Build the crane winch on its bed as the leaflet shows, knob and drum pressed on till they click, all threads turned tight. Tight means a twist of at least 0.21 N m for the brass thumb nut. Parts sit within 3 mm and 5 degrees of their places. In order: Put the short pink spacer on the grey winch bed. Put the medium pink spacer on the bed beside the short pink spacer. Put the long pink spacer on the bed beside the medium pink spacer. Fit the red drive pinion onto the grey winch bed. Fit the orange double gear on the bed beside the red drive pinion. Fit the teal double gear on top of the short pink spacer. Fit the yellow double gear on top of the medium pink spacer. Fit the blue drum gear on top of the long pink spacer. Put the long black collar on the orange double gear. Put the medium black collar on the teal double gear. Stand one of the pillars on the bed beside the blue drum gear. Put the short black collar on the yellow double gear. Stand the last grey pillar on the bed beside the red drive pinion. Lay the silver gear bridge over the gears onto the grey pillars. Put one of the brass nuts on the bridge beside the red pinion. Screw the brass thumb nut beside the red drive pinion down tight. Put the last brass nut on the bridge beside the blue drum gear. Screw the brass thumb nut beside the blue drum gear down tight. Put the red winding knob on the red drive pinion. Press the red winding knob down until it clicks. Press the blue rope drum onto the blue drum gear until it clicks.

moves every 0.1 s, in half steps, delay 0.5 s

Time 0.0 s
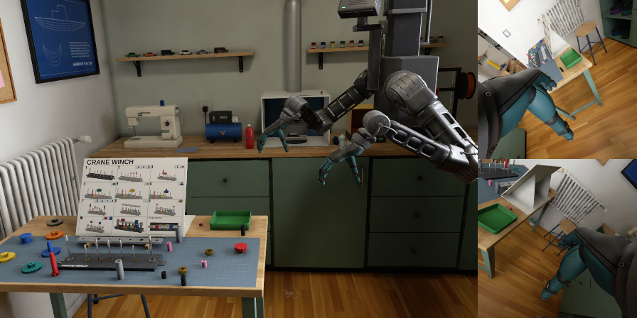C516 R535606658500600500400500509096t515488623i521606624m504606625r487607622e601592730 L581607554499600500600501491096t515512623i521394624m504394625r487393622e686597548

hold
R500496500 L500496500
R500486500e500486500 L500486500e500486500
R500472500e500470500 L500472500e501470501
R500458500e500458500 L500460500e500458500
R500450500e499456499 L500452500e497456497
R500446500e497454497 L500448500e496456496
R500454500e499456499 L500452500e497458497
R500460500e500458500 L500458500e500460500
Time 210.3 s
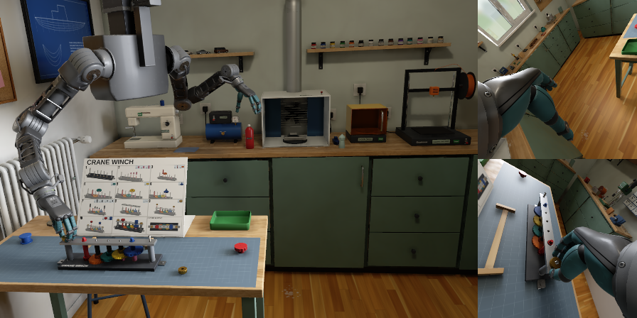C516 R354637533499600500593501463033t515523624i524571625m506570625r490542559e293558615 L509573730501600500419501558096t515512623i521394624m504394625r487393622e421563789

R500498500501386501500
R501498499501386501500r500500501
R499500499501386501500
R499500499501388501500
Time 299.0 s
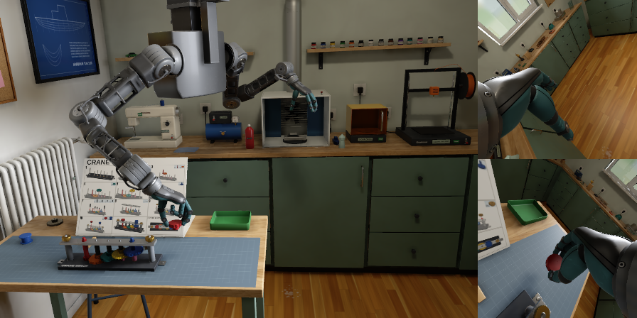C516 R435628535500600500596500529037t515521624i524573625m506573625r490543556e362548590 L577573724501600500419501558096t515512623i521394624m504394625r487393622e489562782

R389502492501494501500t501509498e496508520
R390502494500494500500e495500510
R389502492499494501500t501511498e501506507
R391504493501494501500t501513498i499494499m501494498e506506497
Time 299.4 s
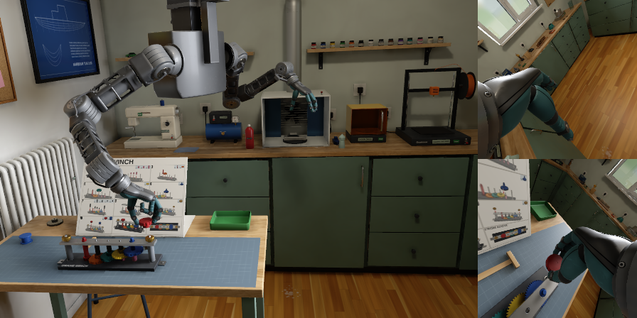C516 R414627533500600500594500533037t515521624i524573625m506573625r490543556e357545597 L577573724501600500419501558096t515512623i521394624m504394625r487393622e489562782

R407506495501494501500t501514497i499493499
R422506494500494503500
R449516497500494503500
R476520497t501513498
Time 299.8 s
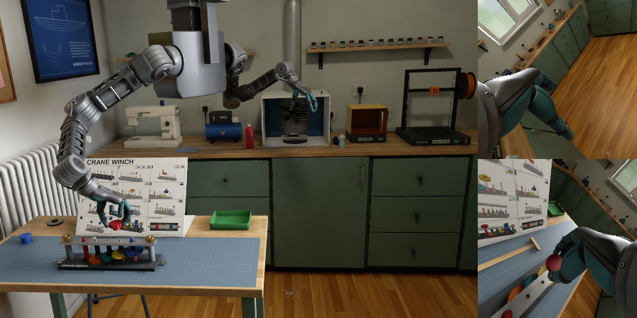C516 R387627532501600500593500537037t516521624i524573625m506573625r490543556e356547601 L577573724501600500419501558096t515512623i521394624m504394625r487393622e489562782

R495514497
hold
Rt501512498i499494499m500495499
Rt501511498
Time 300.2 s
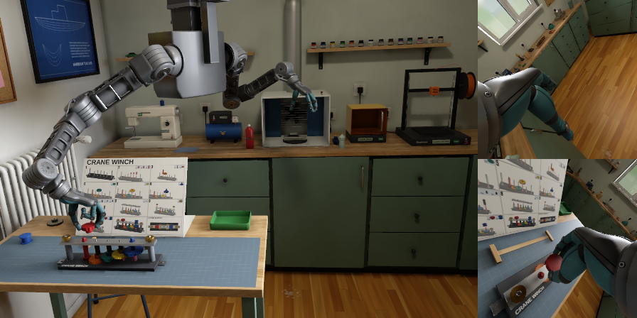C516 R371628531500600500592500540037t516521624i524574625m507573625r490543556e357546598 L577573724501600500419501558096t515512623i521394624m504394625r487393622e489562782

Rt501509498i499495499m500496499
R499504501
R497506500501498499500
R497510500t501511498m500495498
